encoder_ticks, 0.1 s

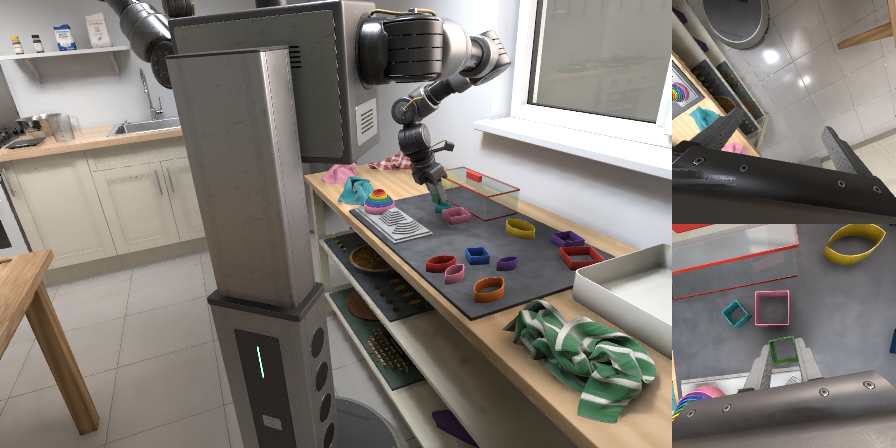R joints 85 18 -123 104 -74 -31 44, 505 -234 116, 30 -28 -91, -69 -73 0, 31. L joints -7 132 11 112 -73 38 125, 380 507 499, 0 0 -100, 0 100 0, 110. Torso joints 850. Base. Camera -730 -452 589, 83 38 -40, 39 -92 -8
3017,2248,652,3230,1201,1697,2545,31,1966,3546,2168,3325,1223,2479,3470,110,850,0,0,2048

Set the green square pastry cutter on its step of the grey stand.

3044,2126,623,3200,1196,1772,2648,25,1967,3546,2168,3324,1222,2481,3469,110,849,0,0,2048
